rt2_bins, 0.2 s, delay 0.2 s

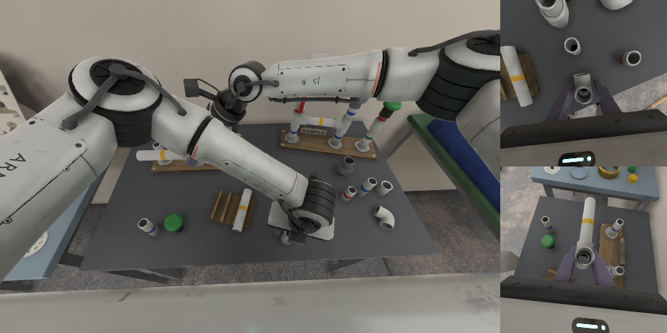R 466 142 176, -1 60 -80, 100 0 -1, 33. L 290 -117 37, 10 -3 -99, -30 -95 0, 49. Base. Head -2 54. Camera 143 -3 571, 58 -2 -81, -4 -100 0

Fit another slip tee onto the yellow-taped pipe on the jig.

0 128 128 128 128 128 128 210 128 128 127 128 128 128 157 128 128 128 128 128
